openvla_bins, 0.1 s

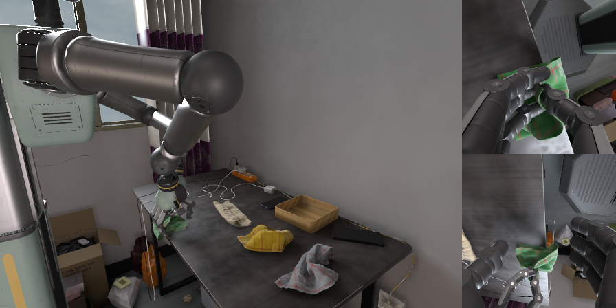R -176 215 810, 2 84 54, -82 32 -47, 71, tips 0 -45 145, 23 44 147, 0 44 146, -23 44 147. L -235 226 992, -10 99 -6, -98 -11 -18, 0, tips 0 7 145, 23 3 145, 0 -9 149, -23 2 145. Base. Camera 1255, -4 -97 -23

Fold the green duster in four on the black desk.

128 128 128 128 128 128 145 128 128 128 128 128 128 128 128 128 128 128 128 129 129 128 129 127 129 0 128 128 128 128 128 128 128 128 128 128 128 128 128 128 128
